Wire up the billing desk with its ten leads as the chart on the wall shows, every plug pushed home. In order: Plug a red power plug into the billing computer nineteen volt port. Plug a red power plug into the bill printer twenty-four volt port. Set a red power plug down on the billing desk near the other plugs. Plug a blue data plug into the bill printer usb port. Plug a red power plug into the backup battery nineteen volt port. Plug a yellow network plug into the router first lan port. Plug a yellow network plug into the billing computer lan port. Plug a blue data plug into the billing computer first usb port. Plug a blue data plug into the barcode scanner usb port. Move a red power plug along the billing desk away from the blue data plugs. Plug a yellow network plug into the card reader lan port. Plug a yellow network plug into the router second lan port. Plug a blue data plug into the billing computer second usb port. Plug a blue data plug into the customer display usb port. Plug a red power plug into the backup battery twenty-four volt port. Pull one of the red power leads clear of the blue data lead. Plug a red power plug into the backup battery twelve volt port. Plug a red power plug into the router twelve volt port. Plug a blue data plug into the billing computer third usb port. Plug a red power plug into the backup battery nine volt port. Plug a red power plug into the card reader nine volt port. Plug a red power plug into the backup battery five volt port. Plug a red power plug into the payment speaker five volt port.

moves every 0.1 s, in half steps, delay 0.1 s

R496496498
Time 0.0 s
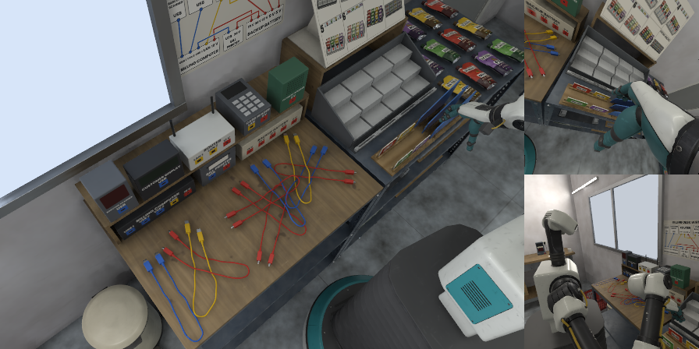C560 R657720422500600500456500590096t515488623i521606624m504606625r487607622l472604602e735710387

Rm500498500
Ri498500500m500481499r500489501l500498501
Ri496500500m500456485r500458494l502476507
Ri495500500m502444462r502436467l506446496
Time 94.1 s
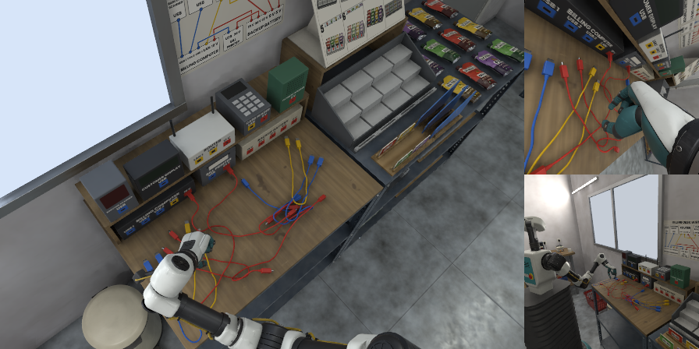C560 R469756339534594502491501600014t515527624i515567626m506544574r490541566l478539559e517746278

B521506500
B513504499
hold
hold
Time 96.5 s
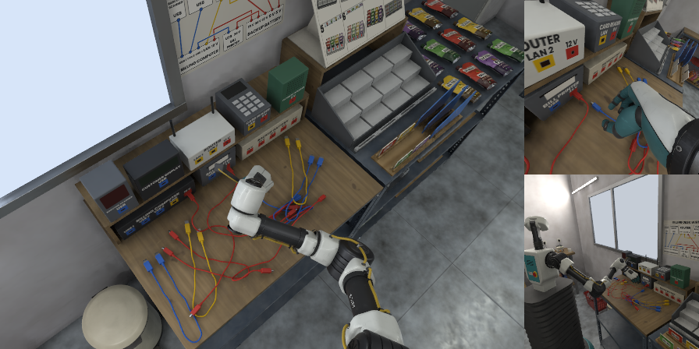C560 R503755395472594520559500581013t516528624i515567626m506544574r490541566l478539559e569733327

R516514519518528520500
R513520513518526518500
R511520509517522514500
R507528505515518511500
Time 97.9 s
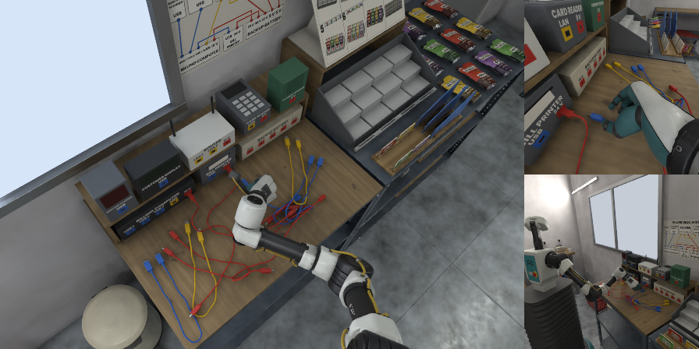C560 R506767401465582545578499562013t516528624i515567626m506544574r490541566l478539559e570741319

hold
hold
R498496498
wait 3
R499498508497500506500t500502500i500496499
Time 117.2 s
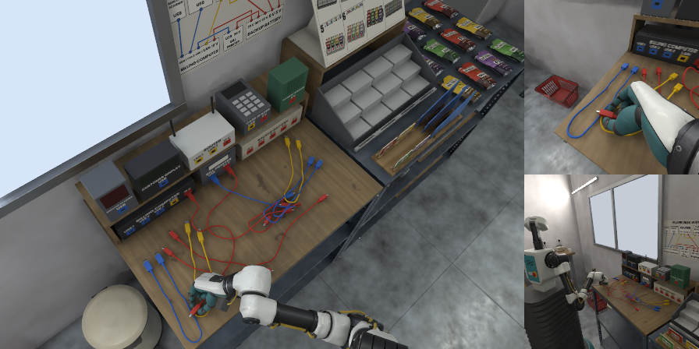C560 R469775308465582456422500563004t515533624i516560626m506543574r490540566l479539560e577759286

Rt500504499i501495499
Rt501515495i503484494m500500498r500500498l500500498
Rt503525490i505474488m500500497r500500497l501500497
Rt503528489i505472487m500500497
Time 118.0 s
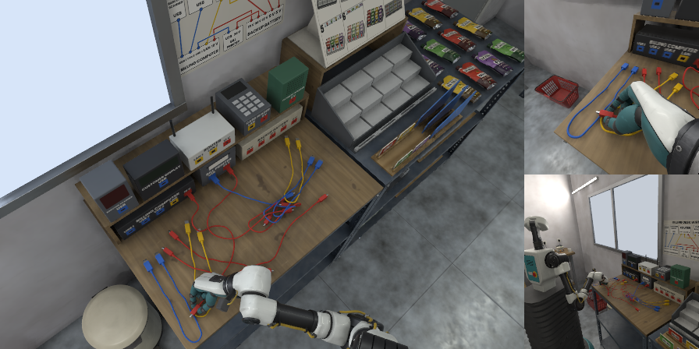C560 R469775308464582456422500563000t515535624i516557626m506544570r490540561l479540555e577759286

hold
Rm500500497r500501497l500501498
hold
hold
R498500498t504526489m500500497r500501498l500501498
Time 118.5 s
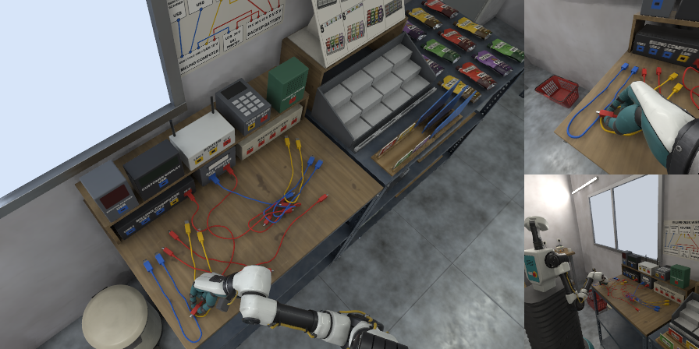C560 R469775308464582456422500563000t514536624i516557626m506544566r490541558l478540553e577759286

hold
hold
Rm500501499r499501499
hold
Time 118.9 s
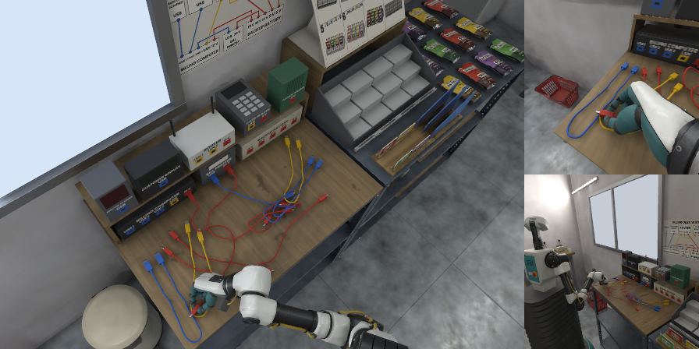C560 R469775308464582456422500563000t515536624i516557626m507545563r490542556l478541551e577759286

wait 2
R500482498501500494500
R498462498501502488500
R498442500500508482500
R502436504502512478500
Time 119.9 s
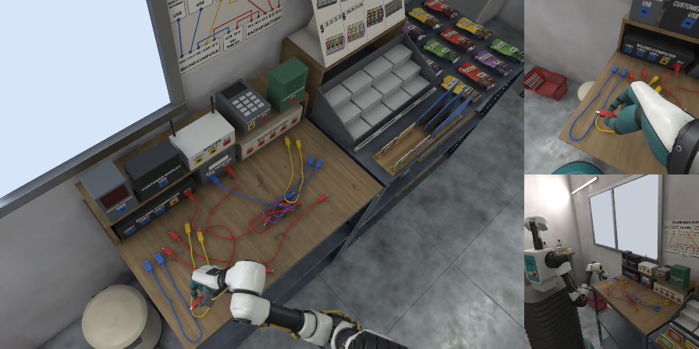C560 R471761311475589461433513573000t515536624i516557626m507545563r490542556l478541551e563761287

R532486535509536485500
R532490537509536489500
R530492539509536493500
R528494541512538497500
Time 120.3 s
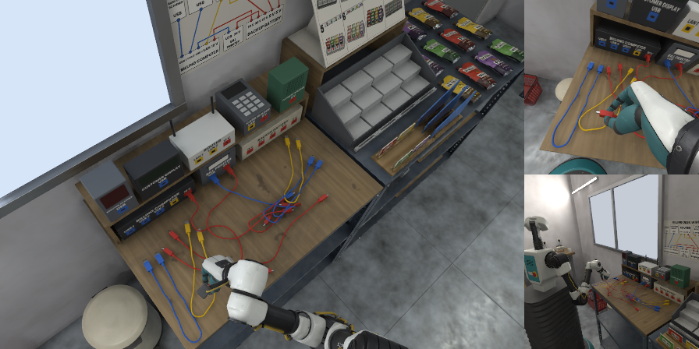C560 R477759318475593471455515588000t515536624i516557626m507545563r490542556l478541551e558761286

R528496543512538497500
R529496545514538499500
R529498547514536499500
R529500549514536499500
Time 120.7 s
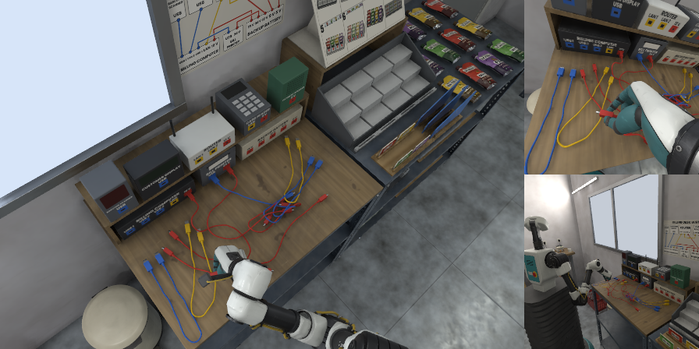C560 R484758330471595488483507598000t515536624i516557626m507545563r490542556l478541551e561761287

R530500555514536497500
R530500561514538497500
R535502567516536496500
R537504573518534496500
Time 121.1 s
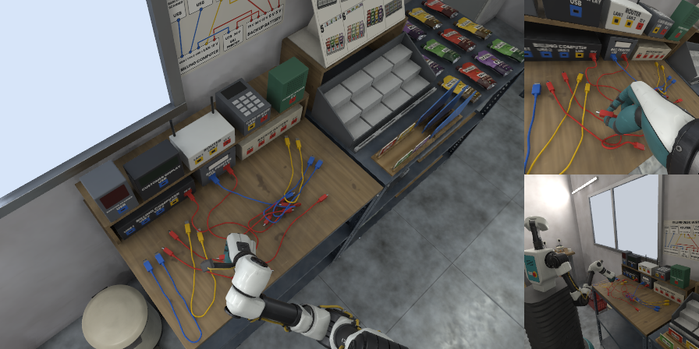C560 R489759341471596502505499600000t515536624i516557626m507545563r490542556l478541551e563759291

R542506580518534496500
R545506586518534496500
R545506590518530496500
R545506594518526494500
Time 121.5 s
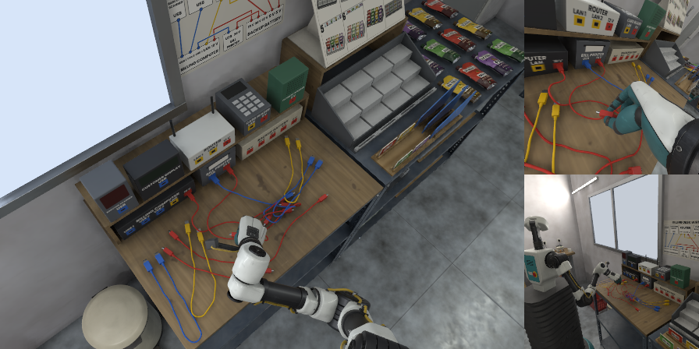C560 R498760358476595520529488595000t515536624i516557626m507545563r490542556l478541551e570754301

R546506596516524494500
R546506596516524494500
R543508594512522497500
R543508594510522497500
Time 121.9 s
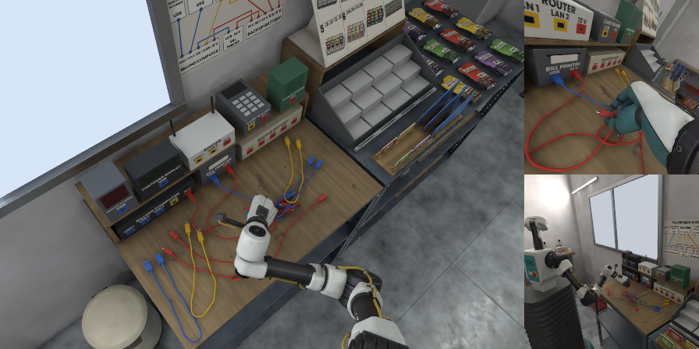C560 R508763381485592535546475585000t515536624i516557626m507545563r490542556l478541551e577743315

R544506598510522501500
R544506596508522503500
R538508599505522510500
R530510600502522516500
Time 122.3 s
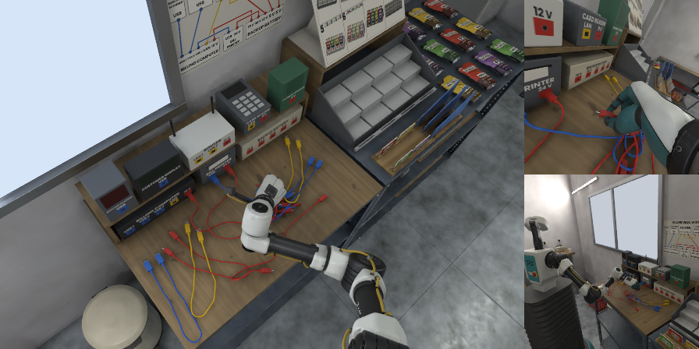C560 R517765402490590542559472576000t515536624i516557626m507545563r490542556l478541551e576737323

R509512588500518524500
R491514575501514530500
R475514557499510532500
R470510543499506530500
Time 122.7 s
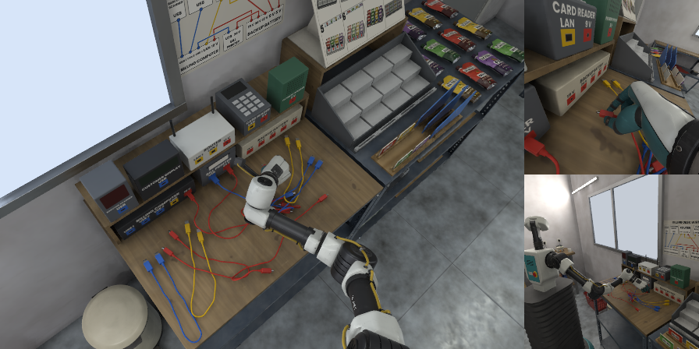C560 R519768419481588543571482568000t515536624i516557626m507545563r490542556l478541551e570735325

R471506531501504526500
R476504524502504520500
R483502516502502516500
R489498509501502510500
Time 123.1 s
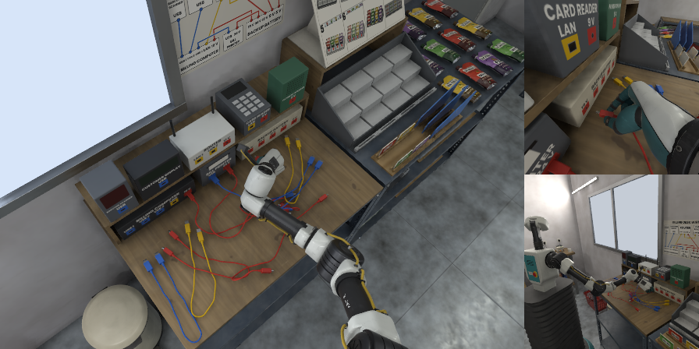C560 R512770427467584544576496565000t515536624i516557626m507545563r490542556l478541551e561735326

R494496505501500506500
R496496502500500504500
hold
hold
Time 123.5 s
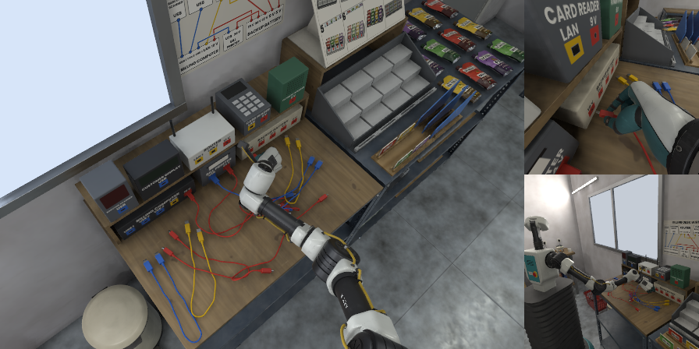C560 R511770429463582544576500565000t515536624i516557626m507545563r490542556l478541551e559735327

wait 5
R502494496
hold
hold
hold
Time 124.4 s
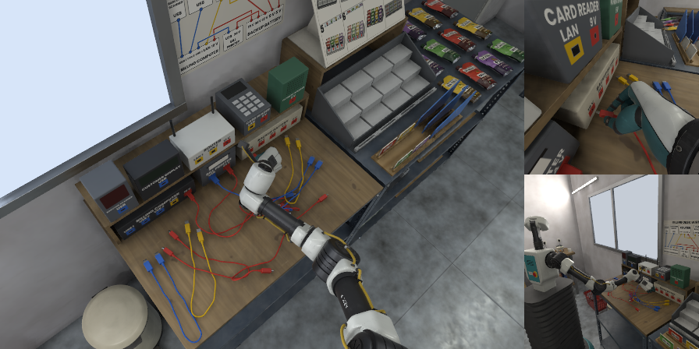C560 R511770428463582544576500565000t515536624i516557626m507545563r490542556l478541551e560735327

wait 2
R500494500498506498500
R498494500498512498500
R494496501498514498500
R494498501498512498500
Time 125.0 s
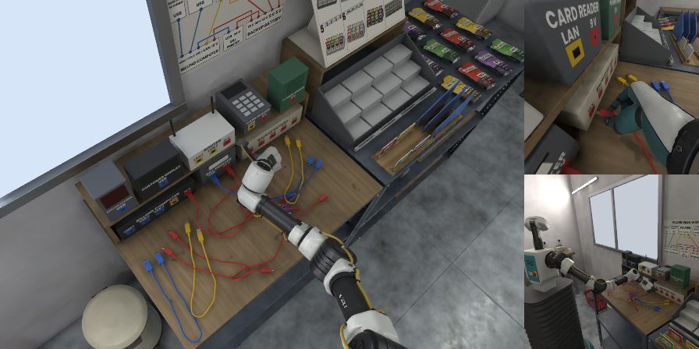C560 R511770429465583544579500562000t515536624i516557626m507545563r490542556l478541551e556734327

R494494505
R494496505
R496494504
R496496504
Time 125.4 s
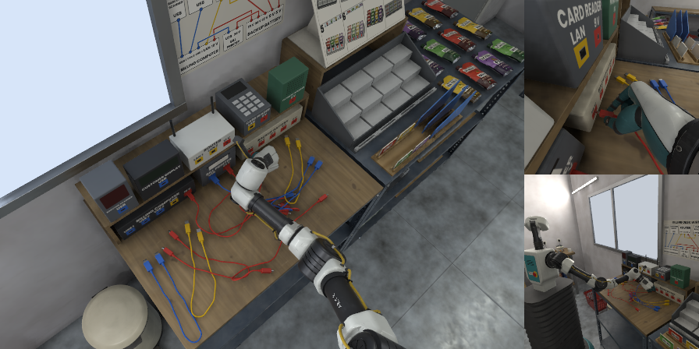C560 R509770430468583545582500558000t515536624i516557626m507545563r490542556l478541551e549734326

R496494502
Rt506526489i506472486r500501500
R500496498
hold
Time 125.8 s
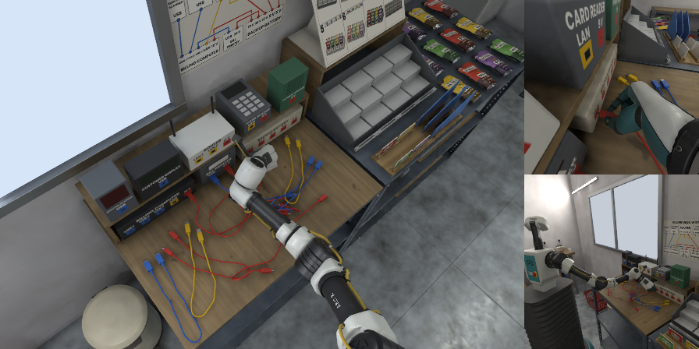C560 R509770431468583545582500558000t514536624i516557626m507545563r490542556l478541551e548733327

hold
R496496502502504500500t506532485i507466481
R492496505502506502500t507534484i508465480
R486496505t507534483i508465479
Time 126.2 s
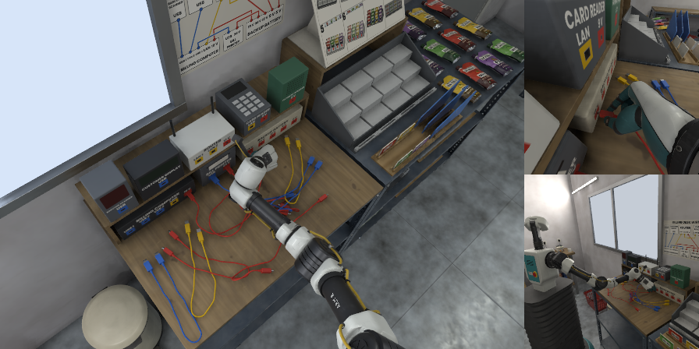C560 R509770431469583546583499556000t513536624i516557626m507545563r490543556l478541551e546733327

R484496504502502502500
R484496506
R482496506
R484496504
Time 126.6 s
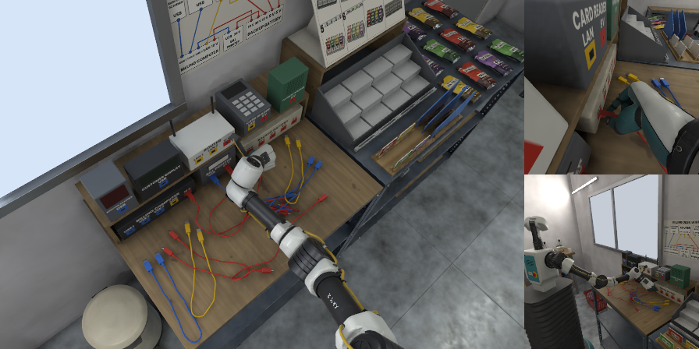C560 R507770432470583547584500555000t513536624i516557626m507545563r490543556l478541551e542731326

hold
Rt509532484
R490496503
R496496500
R502496500
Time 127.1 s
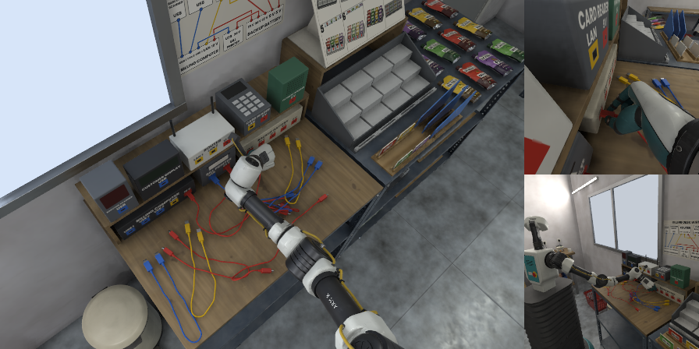C560 R507770432470583547584499554000t513537624i516558626m507545563r490543556l478541551e542731326

R504494498
R506494495
hold
hold
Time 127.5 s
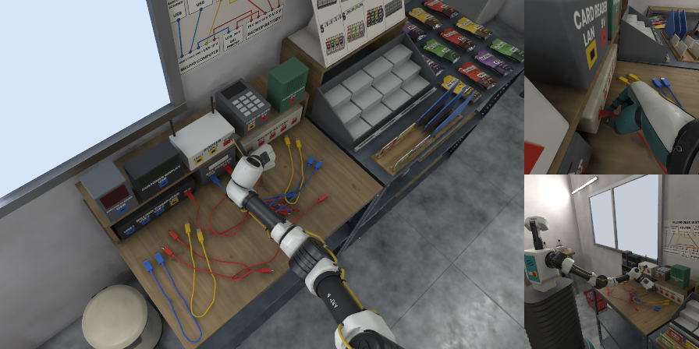C560 R507770432469583547584500555000t514536624i516557626m507545563r490543556l478541551e544732327

R502494496
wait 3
Rt506526489i506472486
Rt502509497i502490496
Rt500499500i500501500
Rt500497500i500503500
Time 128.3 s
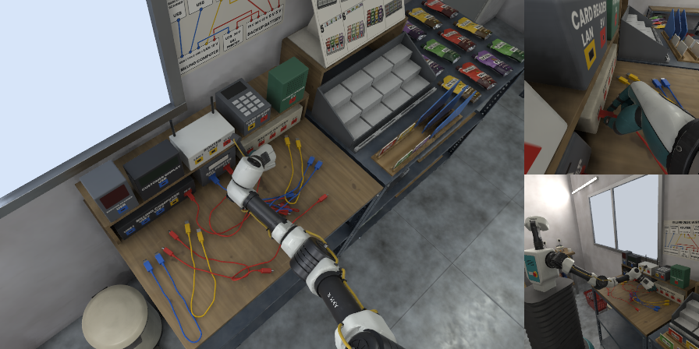C560 R508770432469583547583500555002t515535624i516557626m507545563r490543556l478541551e545732326

Rt500496500i499505500
Rt501490499i499511499m500498503r500499502l500500503
Rt501491500m500499504r500498506l500499503
Rt500494500i499506500m500499508r500499504l501498506
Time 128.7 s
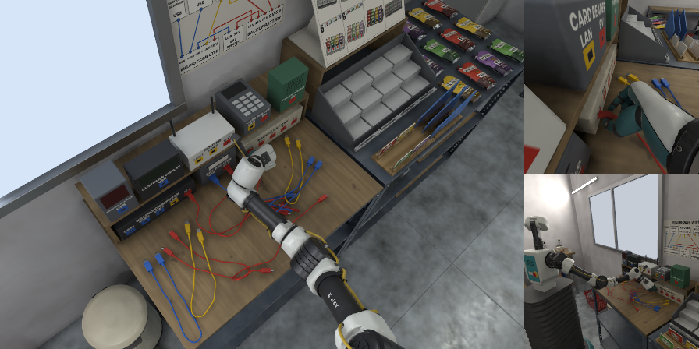C560 R508770432469583547583500555012t515528624i515565625m507544564r490542557l478541552e545732327

Rt500499500r500499503l501499504
Rt500501500m500500503r500500502l500500503
R502492496i500499500m500500502l500500502
R507478491500504496500m500500502r500500502
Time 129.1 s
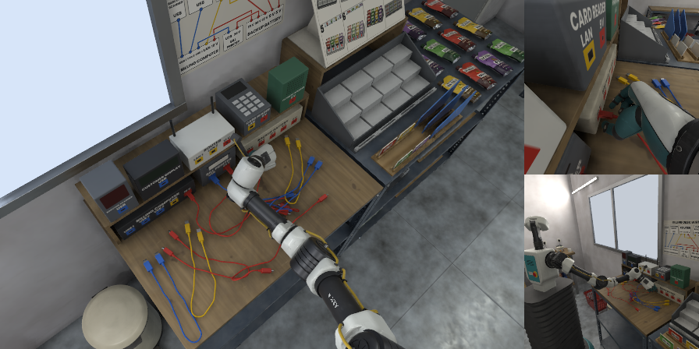C560 R508770432469583547583500555017t515525624i515569625m507543571r490541562l478540557e545732327

R515462484501508490500r500500502
R518442476502512484500m500500502r500500502l501500501
R519430470504516481500m500500502r500500502
R523416464504520483500
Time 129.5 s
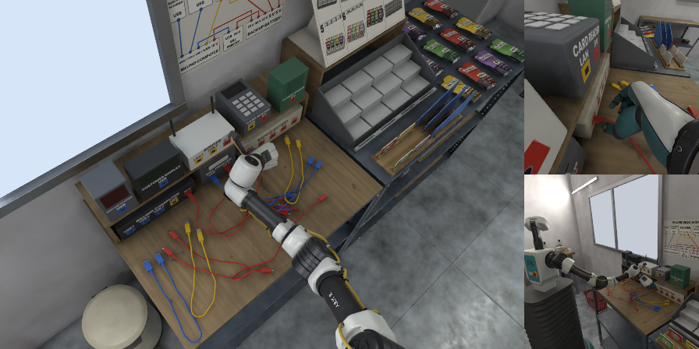C560 R511760429481584550587491548016t515525624i515569625m507543573r490541565l479540559e546732327

R524410459506520483500l500499501
R526406459510520483500r500499501
R528406459512518483500
R526412461516512480500
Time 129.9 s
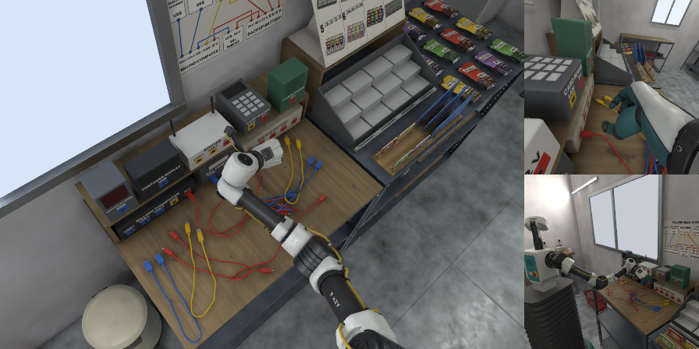C560 R516744422496582556591480537016t515525624i515569625m507543574r490540566l478539560e547732328

R523424464522506478500
R519438470522500480500
R516452476520496482500
R512462481517496484500
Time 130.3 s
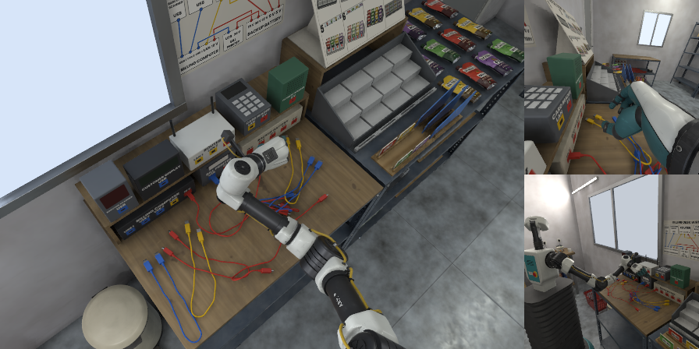C560 R521729416509572569587461530016t515525624i515569625m507543574r490540566l478539560e553733328

R508468483515498486500
R507472487511498489500
R505478489509498491500
hold
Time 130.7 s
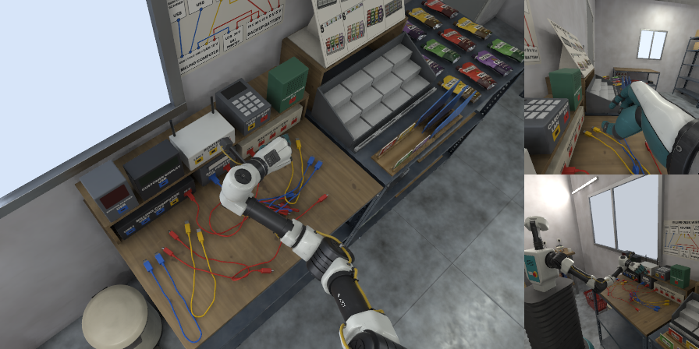C560 R523724414513566574583452528016t515525624i515569625m507543574r490540566l478539560e556734327

R502494496
R502496498
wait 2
B499498497
B497491488
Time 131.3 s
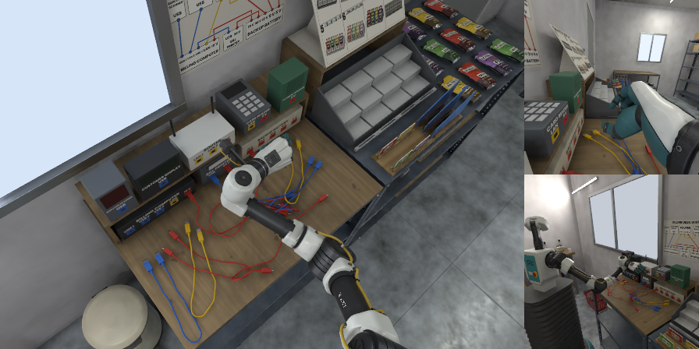C560 R523723414513565575583451527016t515525624i515569625m507543574r490540566l478539560e557734327

B493482474
B489474462
B486469454
B485466450
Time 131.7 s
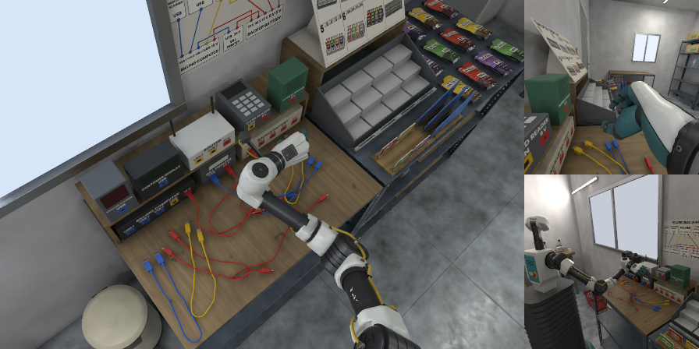C560 R541723420519565574584451522016t515525624i515569625m507543574r490540566l478539560e569733332

B486467452
B487470456
B490477466
B494486479
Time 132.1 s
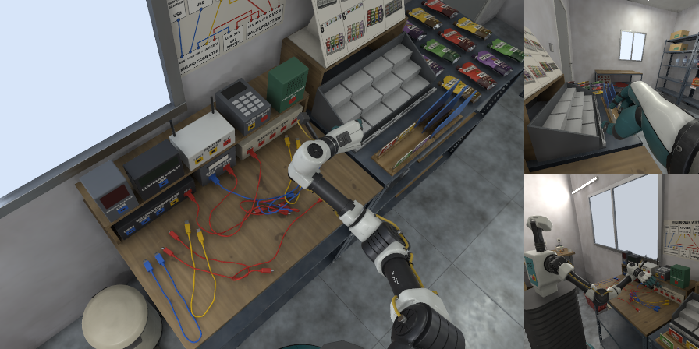C560 R585724431529565570587451509016t515525624i515569625m507543574r490540566l478539560e600734339

hold
hold
hold
hold
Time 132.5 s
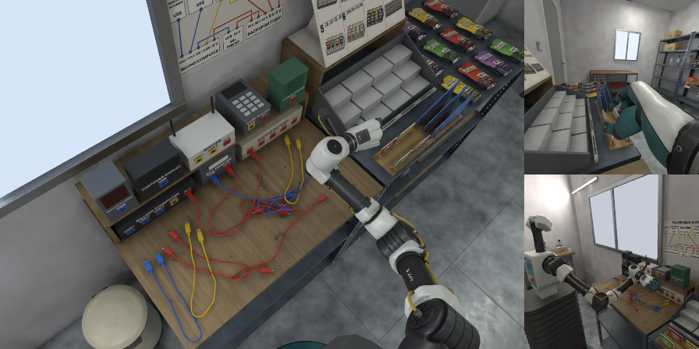C560 R591723431531564570587451506016t515525624i515569625m507543574r490540566l478539560e603734339

hold
hold
hold
hold
